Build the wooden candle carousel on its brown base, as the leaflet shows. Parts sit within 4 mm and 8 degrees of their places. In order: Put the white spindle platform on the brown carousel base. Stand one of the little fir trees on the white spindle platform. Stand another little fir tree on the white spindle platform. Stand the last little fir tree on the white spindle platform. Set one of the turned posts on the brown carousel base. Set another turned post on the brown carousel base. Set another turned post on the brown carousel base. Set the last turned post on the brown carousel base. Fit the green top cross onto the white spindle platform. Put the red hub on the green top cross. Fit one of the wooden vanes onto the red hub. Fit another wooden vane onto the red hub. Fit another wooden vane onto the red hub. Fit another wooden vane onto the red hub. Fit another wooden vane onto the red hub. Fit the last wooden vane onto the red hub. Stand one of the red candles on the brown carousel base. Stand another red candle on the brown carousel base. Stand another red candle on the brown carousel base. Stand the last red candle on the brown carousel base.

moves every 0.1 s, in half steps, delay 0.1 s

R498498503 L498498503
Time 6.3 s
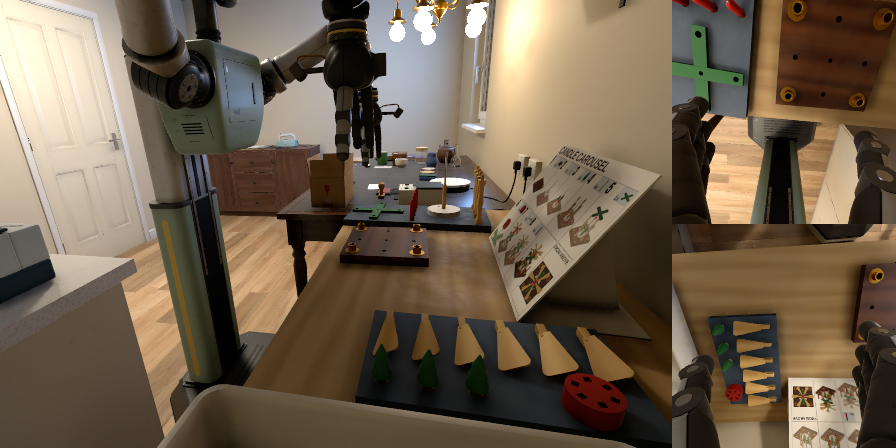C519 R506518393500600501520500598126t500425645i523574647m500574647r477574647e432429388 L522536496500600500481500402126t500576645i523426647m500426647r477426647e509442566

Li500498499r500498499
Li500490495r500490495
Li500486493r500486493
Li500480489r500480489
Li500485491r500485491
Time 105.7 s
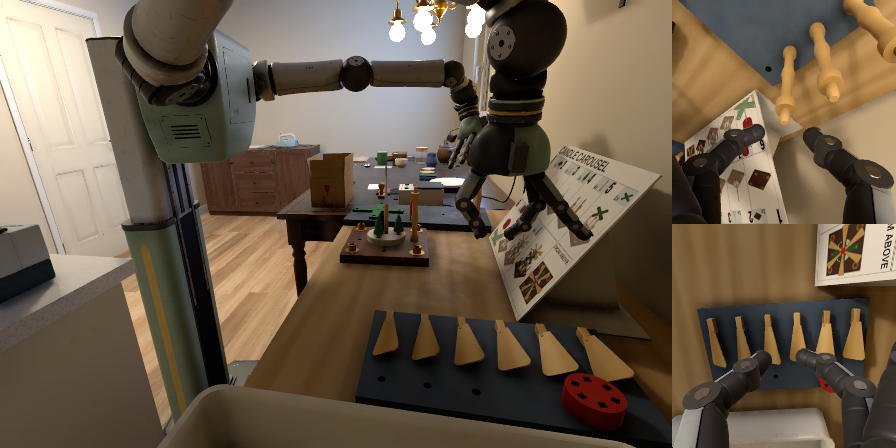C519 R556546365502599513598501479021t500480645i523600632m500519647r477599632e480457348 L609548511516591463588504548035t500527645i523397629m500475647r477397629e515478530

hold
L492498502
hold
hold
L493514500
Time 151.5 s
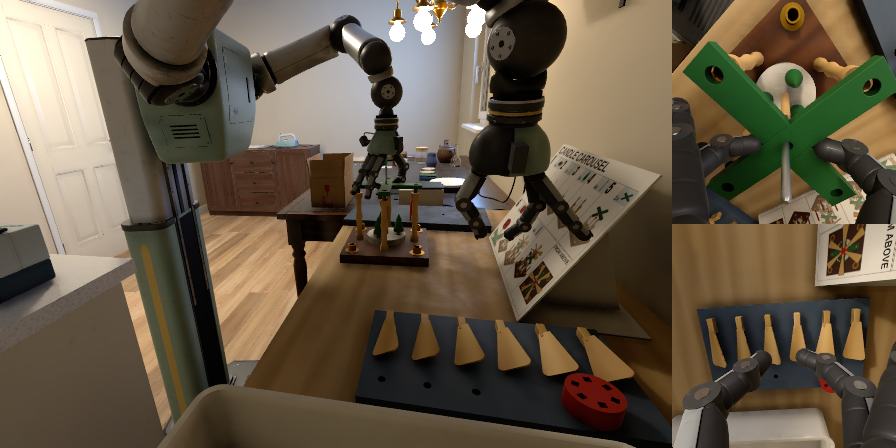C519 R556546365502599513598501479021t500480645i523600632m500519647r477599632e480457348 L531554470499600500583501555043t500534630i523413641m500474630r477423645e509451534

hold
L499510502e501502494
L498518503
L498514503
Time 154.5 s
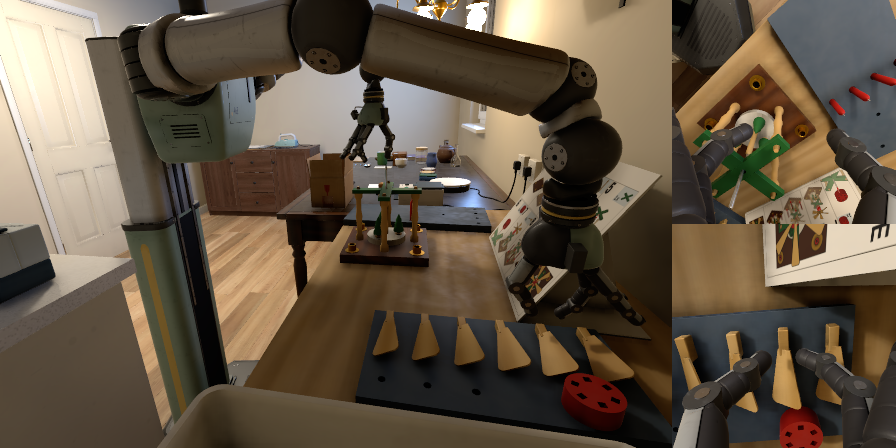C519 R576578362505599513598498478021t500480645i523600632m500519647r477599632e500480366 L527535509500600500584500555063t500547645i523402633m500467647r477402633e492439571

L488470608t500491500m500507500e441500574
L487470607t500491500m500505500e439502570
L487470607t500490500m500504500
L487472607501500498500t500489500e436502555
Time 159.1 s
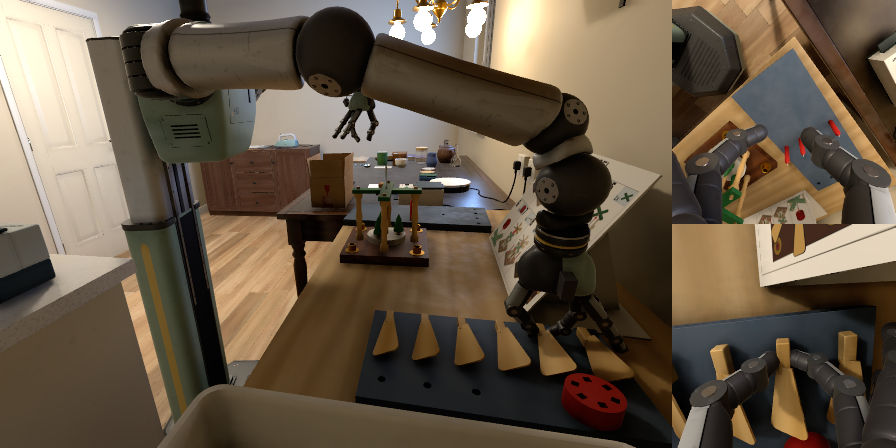C519 R575587363506599513597497476005t500488643i523586641m500511646r477588641e499486365 L523527553500600500584500555030t500525645i523398629m500477647r477399630e465443598

R456504495501496503500t500524487i500494503m500458470r500498501
R455504494501494503500
R458504493501494503500i500495502
R458504493501494503500i500496502r500498501
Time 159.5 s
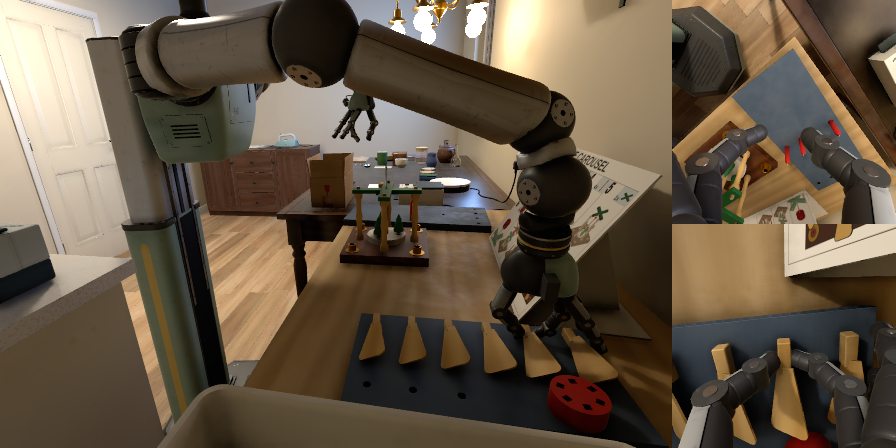C519 R568587362506599513598497480005t500488643i523580644m500511646r477586642e494484357 L522527553500600500584500555030t500525645i523398629m500477647r477399630e465443598

R459506494501494503500
R462506493501494503500r500497501
R465506495501494503500
R468506495499494502500r500497501
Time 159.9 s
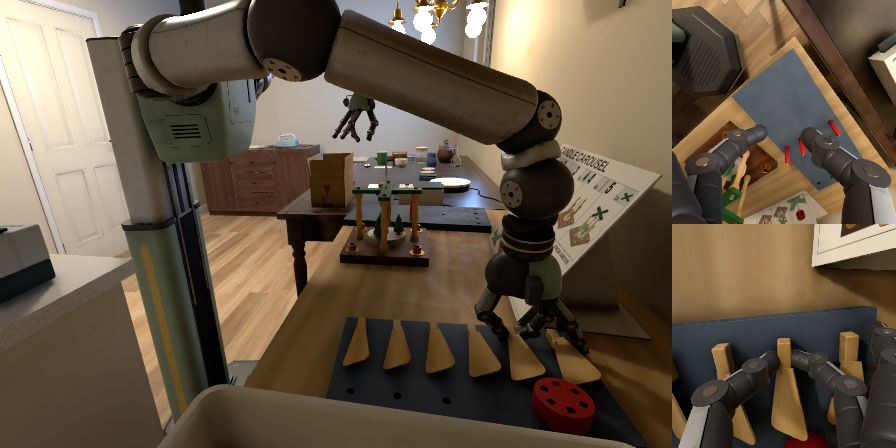C519 R562587361505599514599497484005t500489643i523578645m500511646r477582643e489483351 L522527553500600500584500555030t500525645i523398629m500477647r477399630e465443598

Rr500496502
hold
R492506498
R497506498
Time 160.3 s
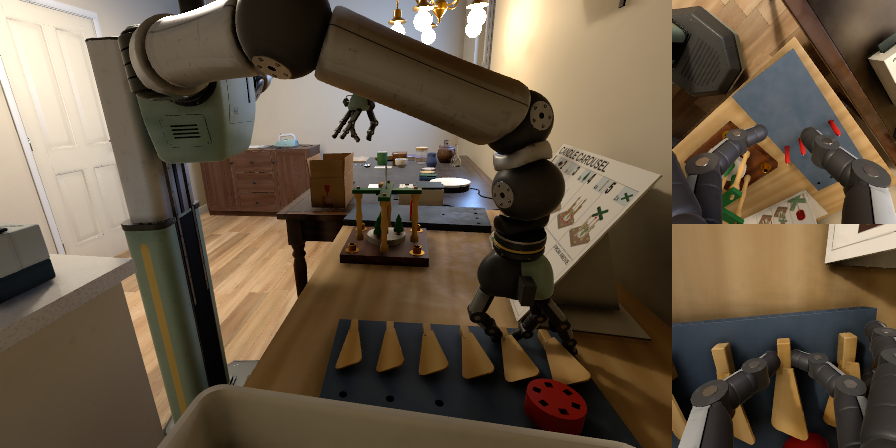C519 R561587361505599514599497485005t500488643i523578645m500511646r477579645e488482350 L522527553500600500584500555030t500525645i523398629m500477647r477399630e465443598

hold
hold
Rt500518491m500466480r500499500
R497508498t500506498m500487495
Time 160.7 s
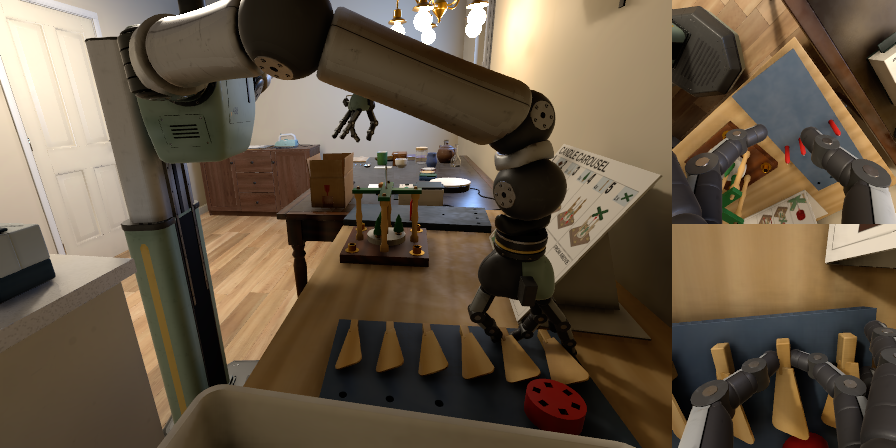C519 R561587361505599514599497485005t500488643i523578645m500511646r477578645e489483351 L522527553500600500584500555030t500525645i523398629m500477647r477399630e465443598

Rt500499500m500500501r500501500
R495508497m500501500r500501500
Rt500499500
Rm500501500
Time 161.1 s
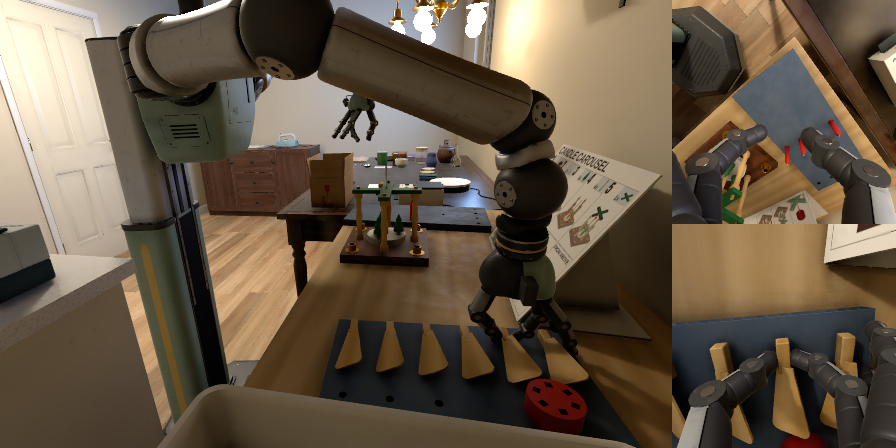C519 R561587361505599514599497485008t500486644i523578645m500512647r477579645e489483351 L522527553500600500584500555030t500525645i523398629m500477647r477399630e465443598

R494502499t500497500m500503500
R494494499t500491501i500508496m500509500r500508496
R496474500t500485501i500514492m500513500r500513492e501482498
R498454499t500484501i500516491m500514500r500517489e498472499
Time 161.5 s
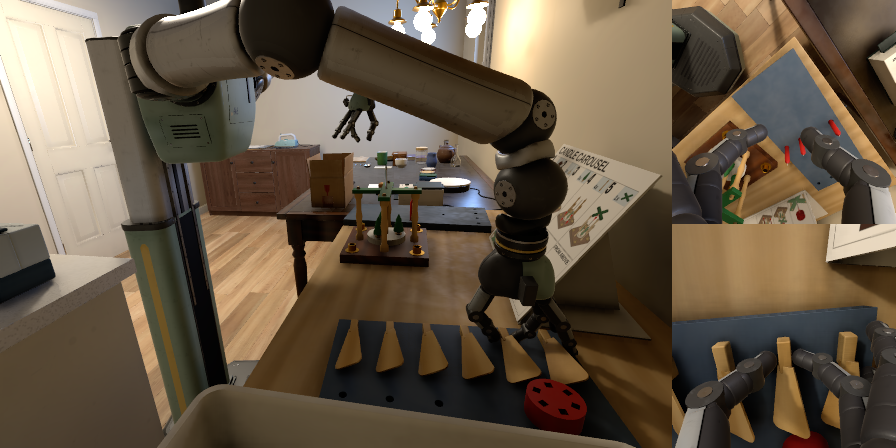C519 R561585361504599513599498485021t500480644i523584642m500519646r477585642e488481350 L523527553500600500584500555030t500525645i523398629m500477647r477399630e465442598

R497450486500502500500t500486501i500515490m500512500r500515489
R495460469496506502500t500488500i500512491m500511500r500511492
R495470439492514502500t500488500i500508493m500510500r500507494
R495482413488520504500t500488500m500511500r500504497
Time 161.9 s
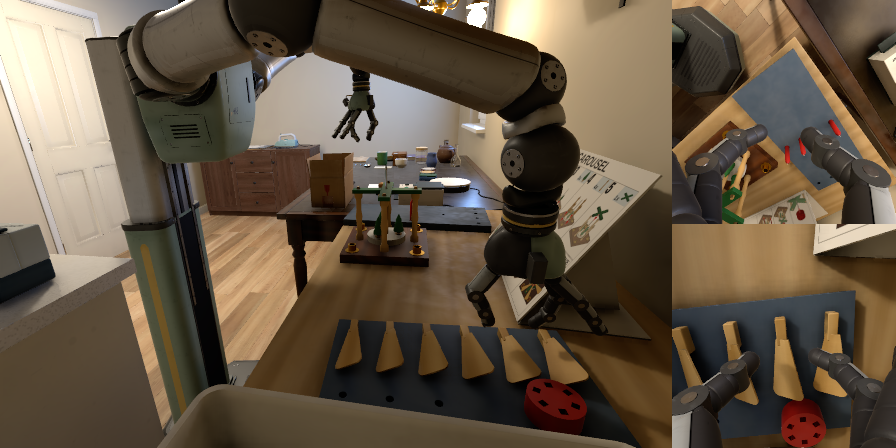C519 R561577353504599510598498480050t500465645i523600632m500533647r477600631e487477349 L522526553500600500584500555030t500525645i523398629m500477647r477399630e465443598

R496490399486524503500t500489500i500503498m500510500r500502498
R497494405486524503500
R494502417488520504500t500496500m500504500
R496508441491512504500r500501499
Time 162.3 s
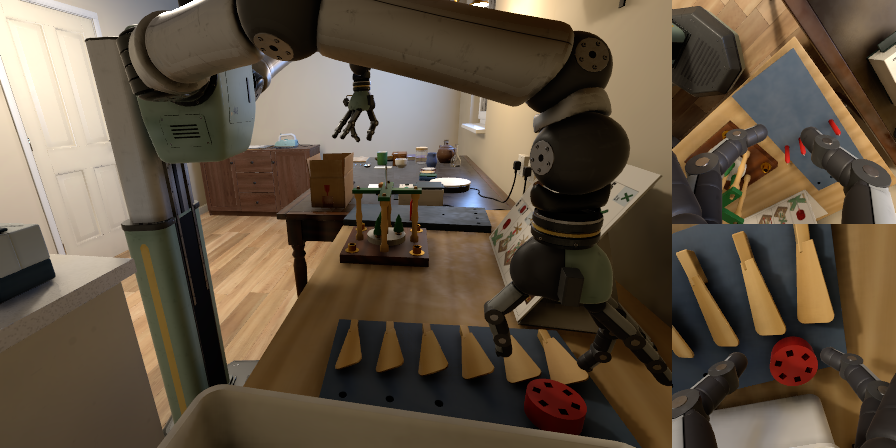C519 R560576332502600501593499464069t500455645i523603629m500542647r477602630e490479353 L522526553500600500584500555030t500525645i523398629m500477647r477399630e465443598

R498516468
R498522487
R497516498498500499500
hold
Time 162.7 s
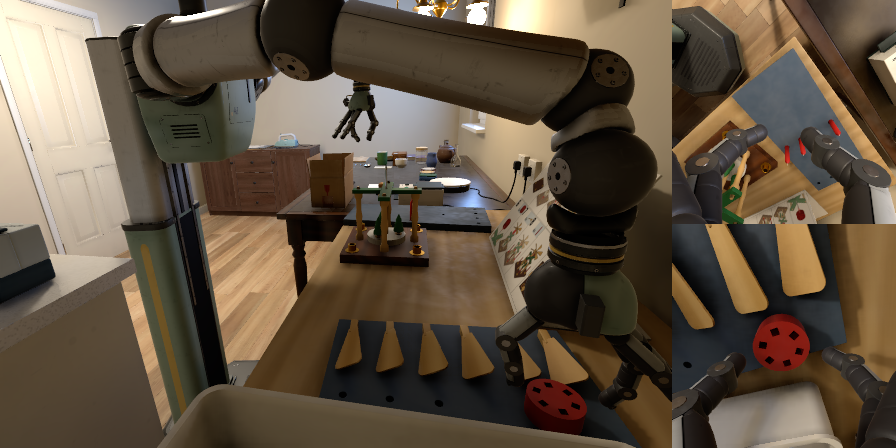C519 R560580328501600499592499462070t500455645i523602629m500543647r477602629e493483355 L522527553500600500584500555030t500525645i523398629m500477647r477399630e465443598

hold
hold
hold
hold
R499512506
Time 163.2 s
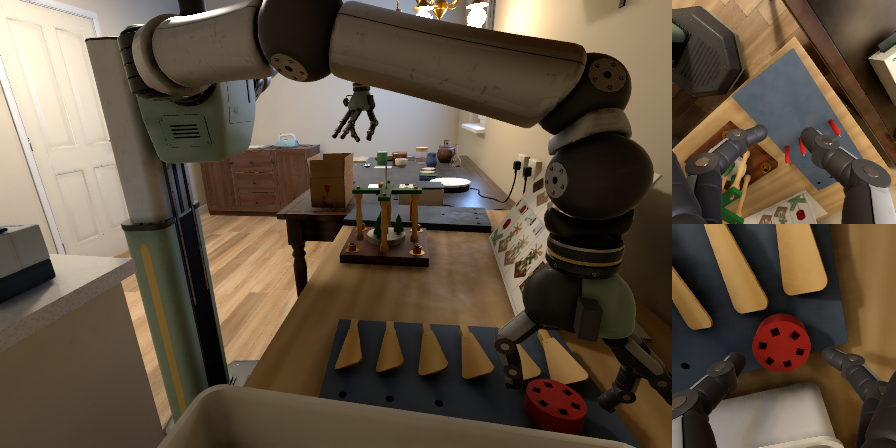C519 R560580328501600498592498462070t500455645i523602629m500543647r477602629e492483355 L522527553500600500584500555030t500525645i523398629m500477647r477399630e465443598

R498524508
R497524505500502500500
R496518502
R496510502
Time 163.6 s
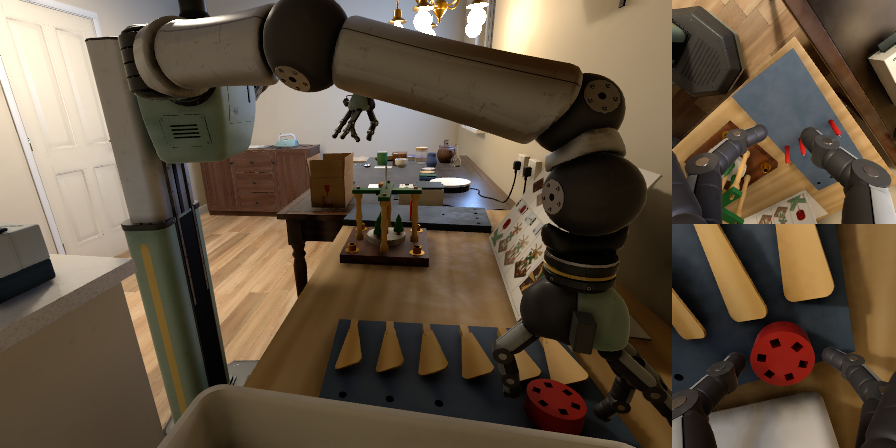C519 R560585329501600498592499461070t500455645i523602629m500543647r477602629e493486356 L522527553500600500584500555030t500525645i523398629m500477647r477399630e465443598

hold
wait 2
Rt500504500m500497500
Rt500505500m500495500
hold
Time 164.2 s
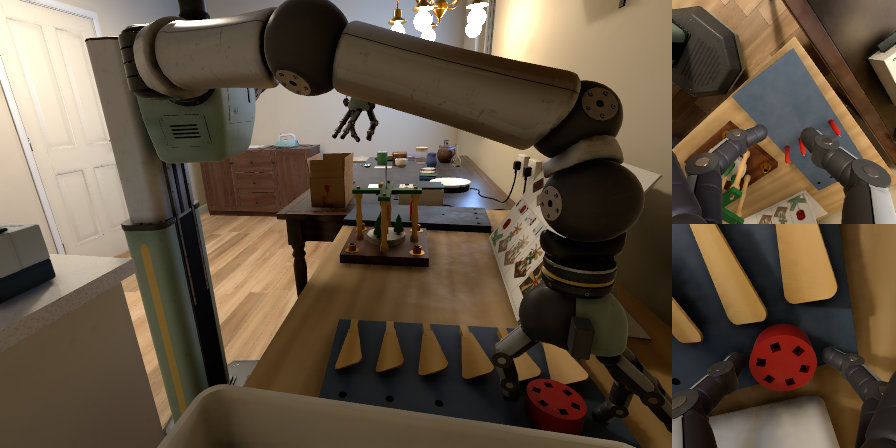C519 R560586329501600498592498461066t500457645i523602629m500541647r477602629e493487357 L522527553500600500584500555030t500525645i523398629m500477647r477399630e465443598

Rt500505500m500495500
Rt500505500m500495500
Rt500505500m500495500
Rt500505500m500495500
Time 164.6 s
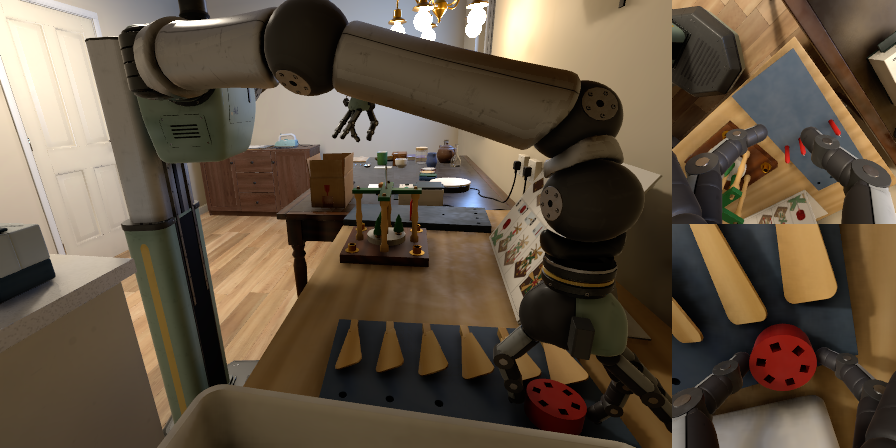C519 R560586329501600498592498461055t500462645i523602629m500535647r477602629e493487357 L522527553500600500584500555030t500525645i523398629m500477647r477399630e465443598

Rt500501500m500499500
Rt500503499i500499501m500494499r500499501
Rt500506499i500496504m500489498r500495504
R497492501t500508499i500494505m500487498r500494505
R497484501t500509499i500493505r500494505
R497468505500498500500i500494505m500488498r500494505
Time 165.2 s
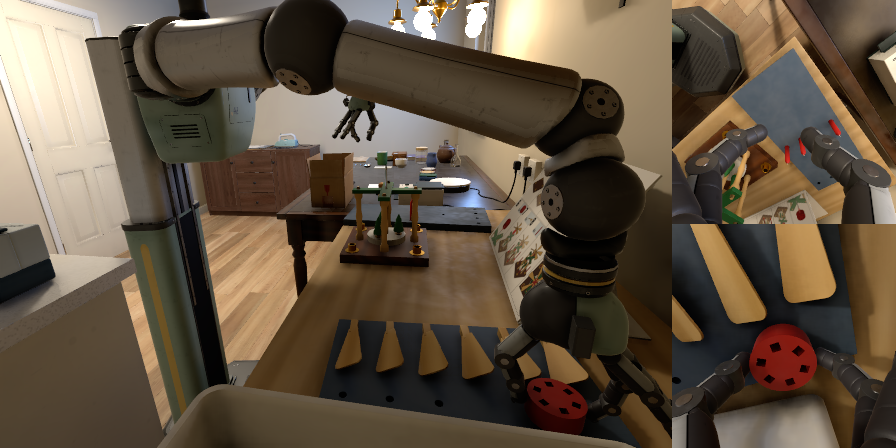C519 R560584329501600498592498461053t500463645i523597634m500534647r477597633e493486356 L522527553500600500584500555030t500525645i523398629m500477647r477399630e465443598

R495452509500494500500i500493505r500494505
R491438523501486498500i500493504r500493505
R485428547501476498500i500493504r500493504
R483428570500470500500i500493504r500493504
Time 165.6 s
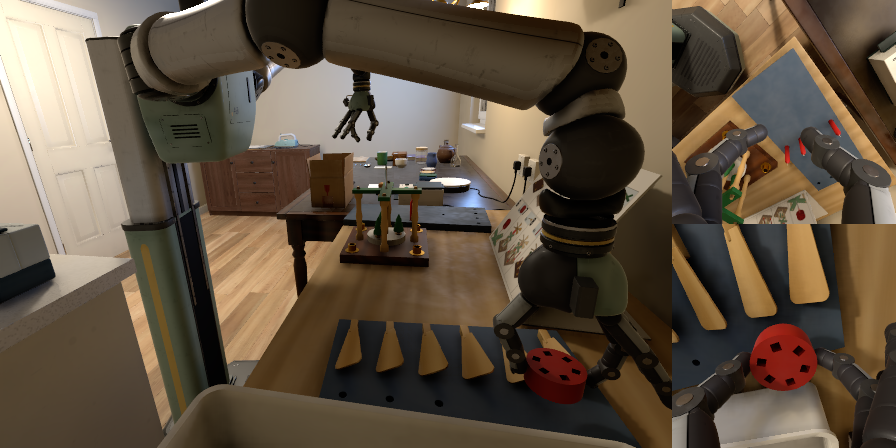C519 R559572334502600499596497471052t500463645i523588640m500534647r477590639e487476350 L522527553500600500584500555030t500525645i523398629m500477647r477399630e465443598

R481438585500466500500i500493504r500493504
R480450591502464501500i500493504r500493504e484458492
R482458592502464501500i500494503r500493504e493464500
R482464592501464503500
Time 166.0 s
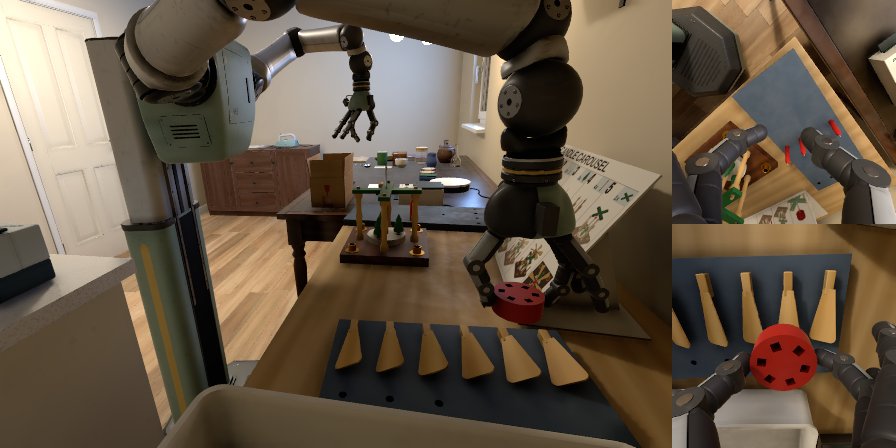C519 R556560353503600499600497498052t500463645i523581644m500534647r477582643e482467346 L522527553500600500584500555030t500525645i523398629m500477647r477399630e465443598

R480468591502464501500i500496501
R481470589500464500500
R480472584500464500500
R481474585502464501500
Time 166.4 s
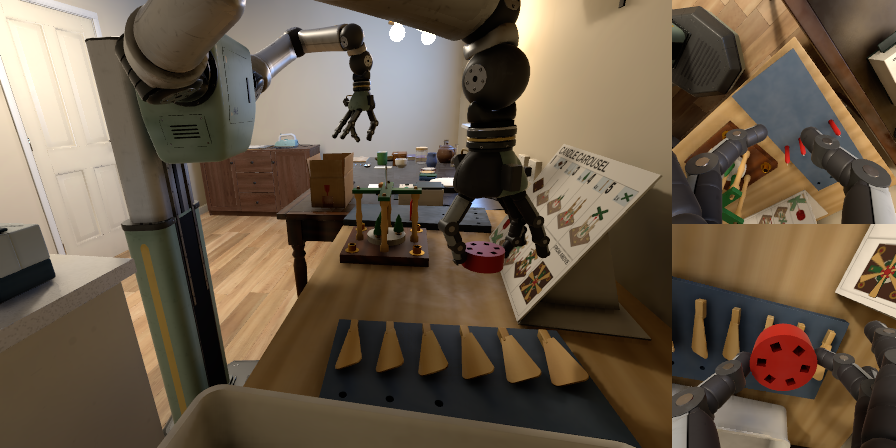C519 R552554372503600499597498525052t500463645i523577645m500534647r477579645e482463347 L522527553500600500584500555030t500525645i523398629m500477647r477399630e465443598

R483474586502464501500e515478521
R481474585502464501500e517468527
R481474585502464501500e516462531
R482472583500464500500e518468532
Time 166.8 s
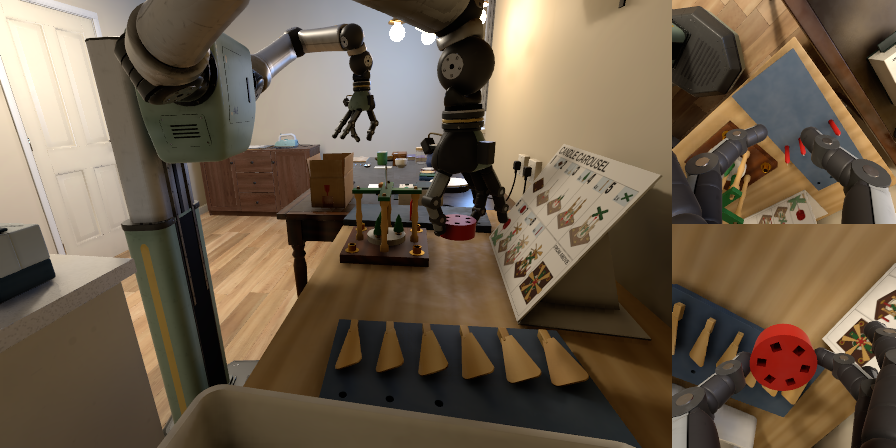C519 R548549390502600501586498551052t500463645i523577645m500534647r477579645e485457352 L522527553500600500584500555030t500525645i523398629m500477647r477399630e465443598

R482472580500464500500e520476533
R482472583503464499500e520478533
R482476583502464501500
R483474581500464500500
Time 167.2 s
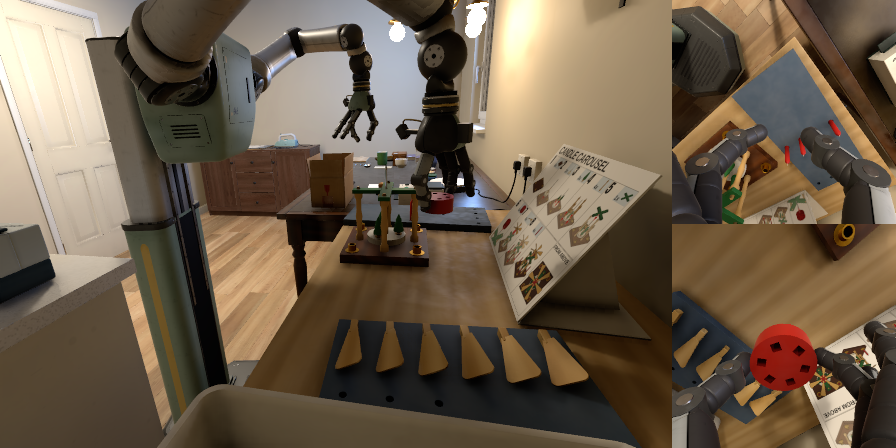C519 R544543408502600501569498572052t500463645i523577645m500534647r477579645e489451359 L522527553500600500584500555030t500525645i523398629m500477647r477399630e465443598

R482472583500464500500
R481472585502464501500e519466554
R481472585502464501500e515456560
R480472586500464500500e516464561
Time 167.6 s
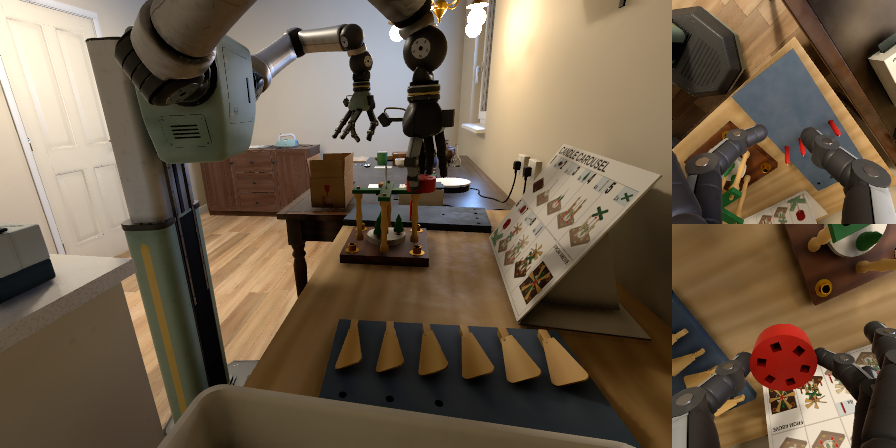C519 R541537427501600502546498589052t500463645i523577645m500534647r477579645e493444370 L522527553500600500584500555030t500525645i523398629m500477647r477399630e465443598

R480472586500464500500e517474560
R480470591503462499500e518478563
R482470592503464499500e516480566
R480472595502466501500e515480575
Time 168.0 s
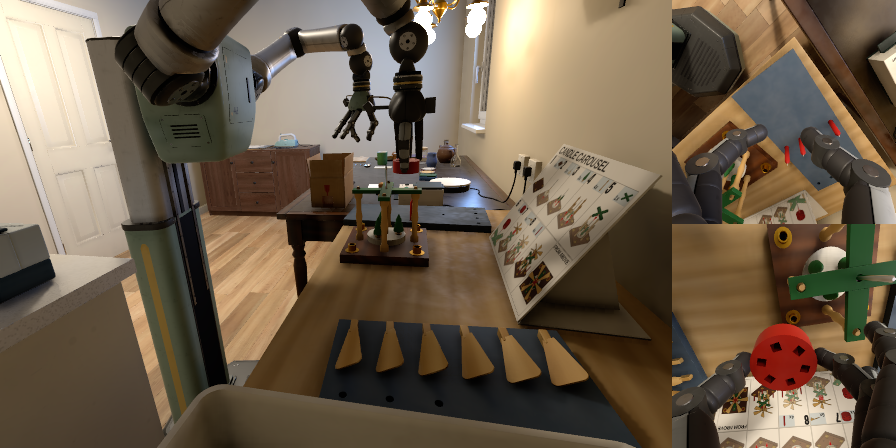C519 R537532447500600503520497598052t500463645i523577645m500534647r477579645e496438384 L522527553500600500584500555030t500525645i523398629m500477647r477399630e465443598

R479472597500466500500
R480476591501468498500
R482484580500474500500
R486496557502484501500
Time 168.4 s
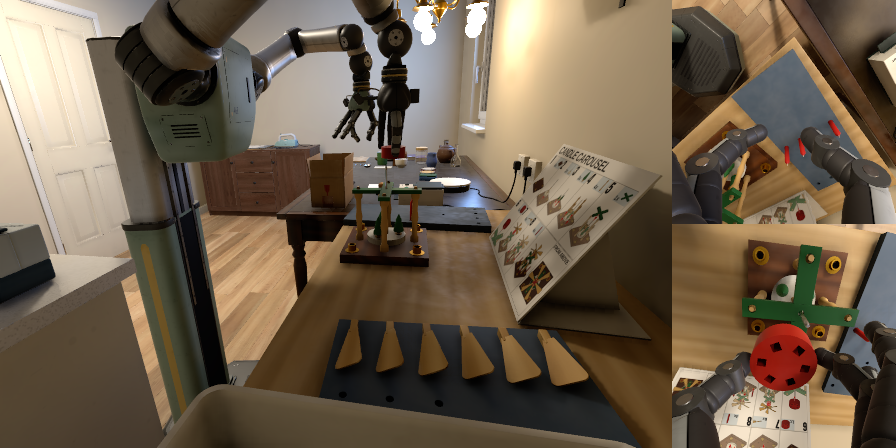C519 R533527468499600502496498600052t500463645i523577645m500534647r477579645e498435400 L522527553500600500584500555030t500525645i523398629m500477647r477399630e465443598

R493514526
R497518505
hold
R498500496
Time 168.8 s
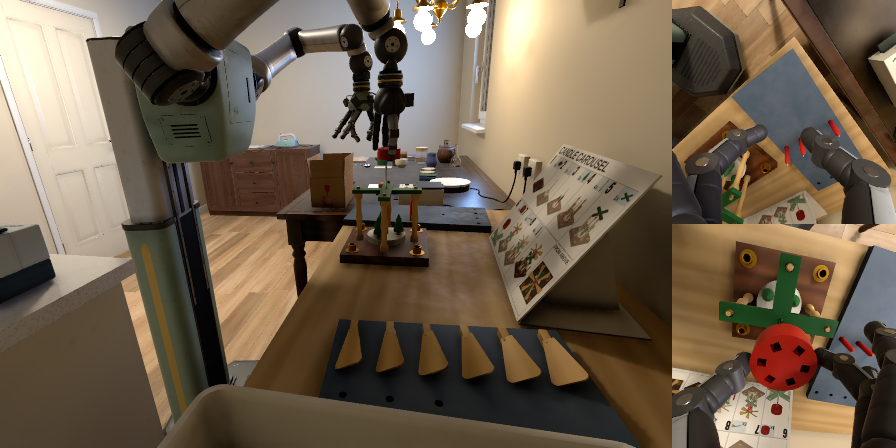C519 R532530471499600503494497600052t500463645i523577645m500534647r477579645e500437403 L523527553500600500584500555030t500525645i523398629m500477647r477399630e465442598

hold
hold
hold
hold
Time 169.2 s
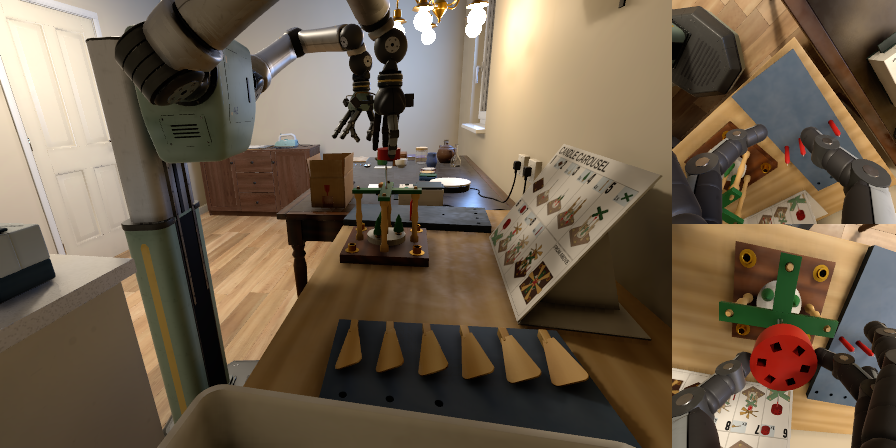C519 R532530471499600503494497600052t500463645i523577645m500534647r477579645e500437403 L522527553500600500584500555030t500525645i523398629m500477647r477399630e465443598

R499500495
hold
hold
hold
R491504499498498499500
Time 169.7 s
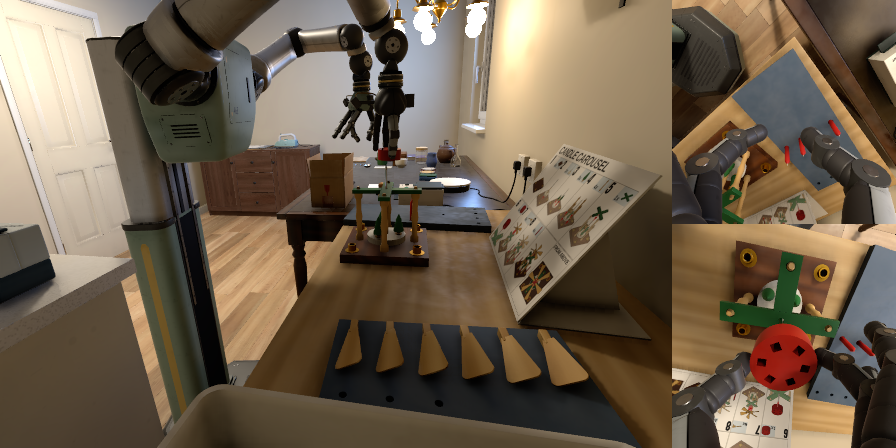C519 R532530471499600503494497600052t500463645i523577645m500534647r477579645e500437403 L522527553500600500584500555030t500525645i523398629m500477647r477399630e465443598

R485512498497498498500
R487514499497500498500
R494512499
R497508498
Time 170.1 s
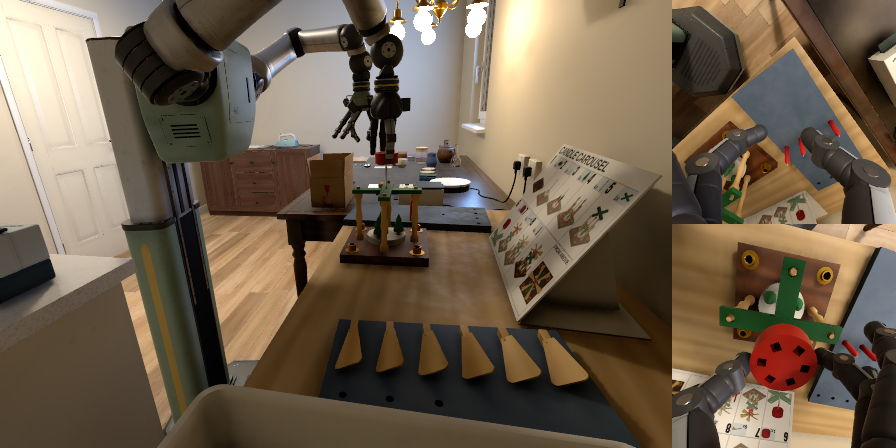C519 R530533471500600501493499600052t500463645i523577645m500534647r477579645e500438404 L522527553500600500584500555030t500525645i523398629m500477647r477399630e465443598

hold
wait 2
R497498498
R497500498
R498504496
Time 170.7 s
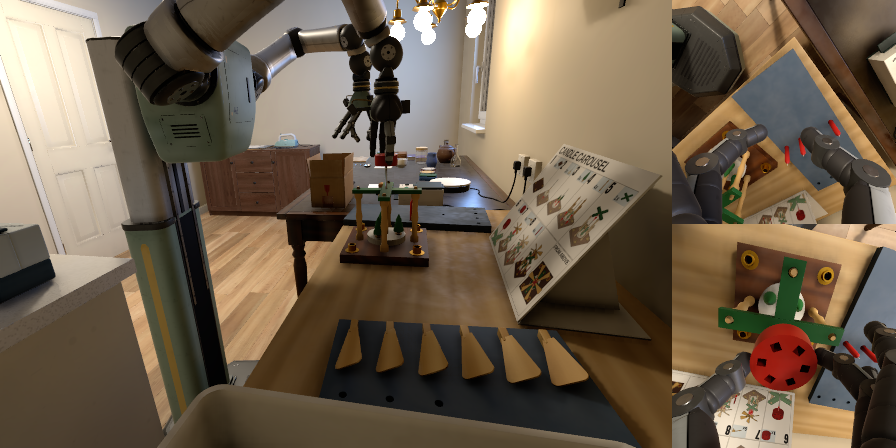C519 R530534471500600501493499600052t500463645i523577645m500534647r477579645e501438404 L522527553500600500584500555030t500525645i523398629m500477647r477399630e465443598

R498504496
R497506498
R497506498
hold
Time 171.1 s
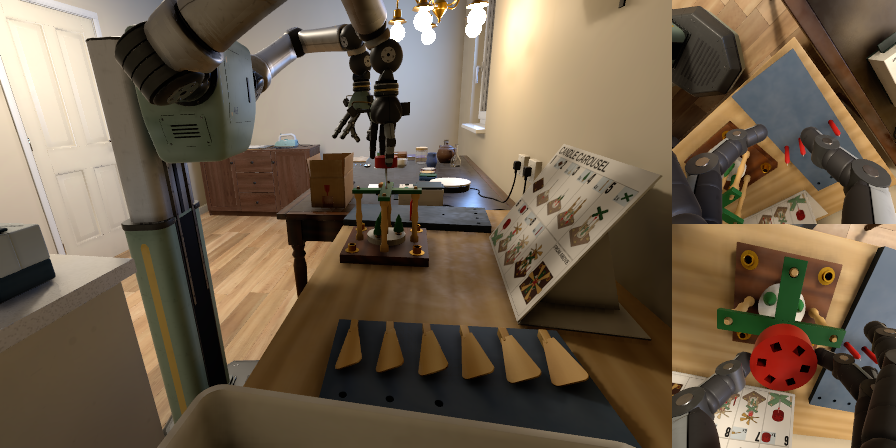C519 R530535471500600501493499600052t500463645i523577645m500534647r477579645e501439404 L522527553500600500584500555030t500525645i523398629m500477647r477399630e465443598

hold
hold
R498510499
R498520499e504508509
R498520496
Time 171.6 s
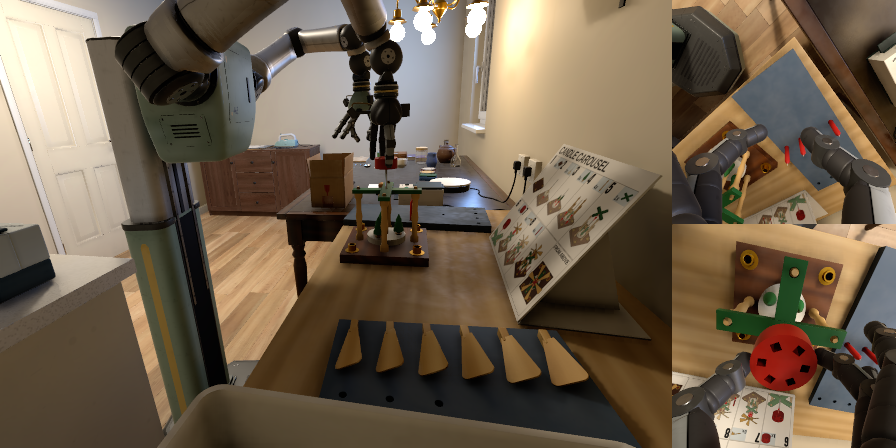C519 R530537471500600501493499600052t500463645i523577645m500534647r477579645e502440404 L522527553500600500584500555030t500525645i523398629m500477647r477399630e465443598

R498514496500500500500
R497508498
hold
hold
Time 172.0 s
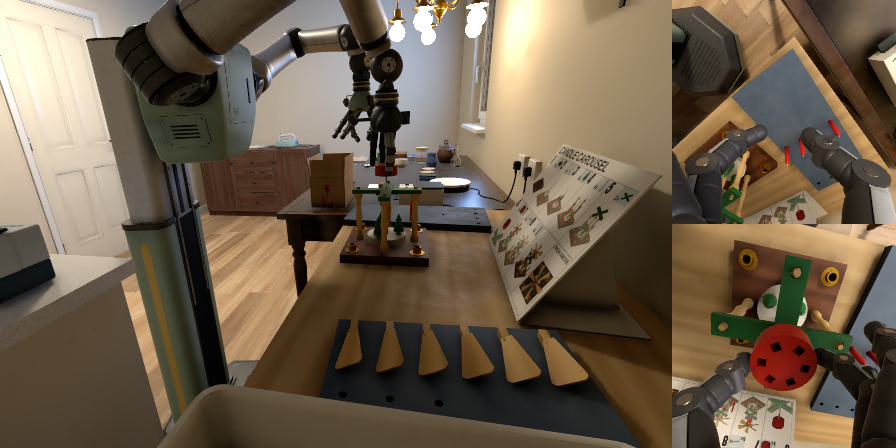C519 R530540471500600501493499600052t500463645i523577645m500534647r477579645e502441404 L522527553500600500584500555030t500525645i523398629m500477647r477399630e465443598

R499500497t500506499m500491498
Rt500502500m500497500
Rt500499500m500501500
R497500498
Rt500499500m500501500
Rt500499500
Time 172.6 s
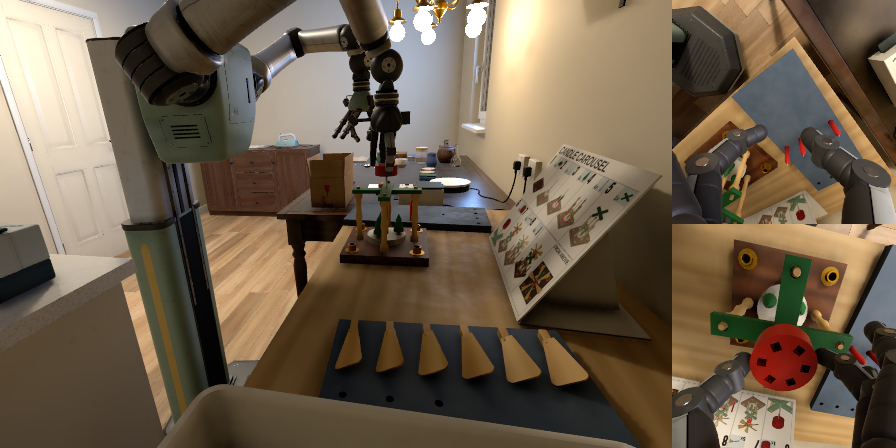C519 R530540471500600501493499600056t500462645i523577645m500536647r477579645e502441404 L522527553500600500584500555030t500525645i523398629m500477647r477399630e465443598

R498494499t500497500i500503499m500503500r500503499
R498486499t500492500i500510495m500507500r500510495
R497470498t500492500i500513493m500507500r500513492
R497454498t500495500i500517490r500511493
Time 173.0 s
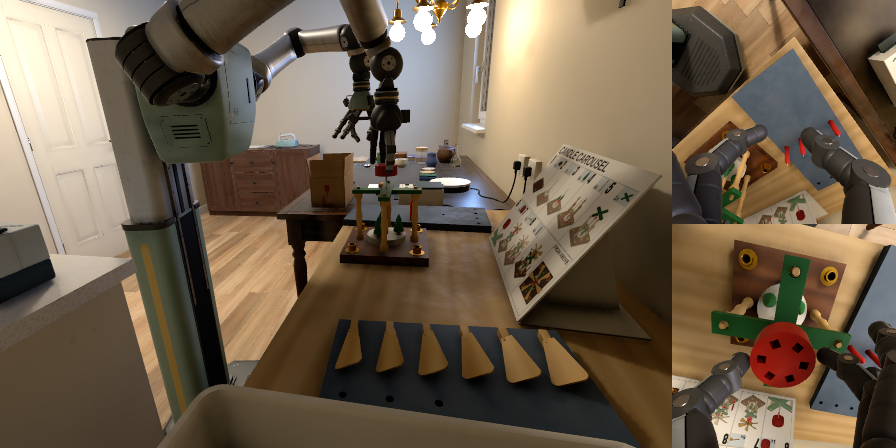C519 R530538471500600501493499600063t500458645i523582642m500540647r477585642e502441404 L522527553500600500584500555030t500525645i523398629m500477647r477399630e465443598

R497446493500504500500r500509494
R494446482500510500500i500509494r500510492
R491460453500522500500i500508494r500508493
R488480423500532500500r500504496e484492434
